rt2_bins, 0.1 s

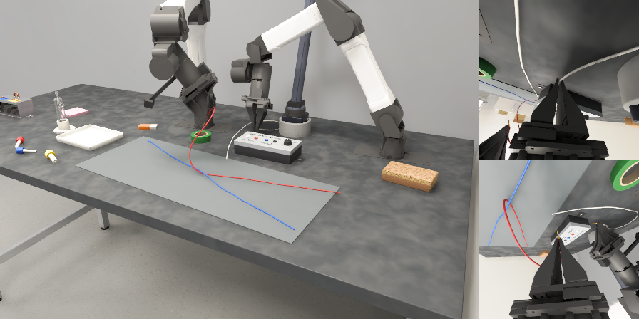R 291 -157 119, -29 49 -82, -86 -51 1, 4. L 94 -94 21, 49 6 -87, -26 96 -8, 4. Camera 1111 371 445, -81 -41 -42, -45 89 -2

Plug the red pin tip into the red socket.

0 128 128 128 128 128 128 255 128 128 128 128 128 128 255
